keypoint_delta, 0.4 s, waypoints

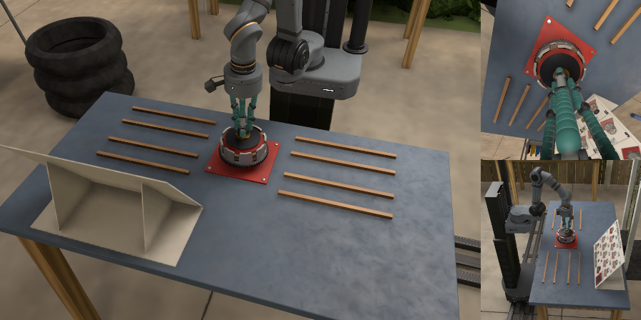R -7 772 907, -2 100 0, 83 1 -55, 26. Base. Camera 893, -1 70 71, 100 2 0

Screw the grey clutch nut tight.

R500500500492500506509500494 B500500500
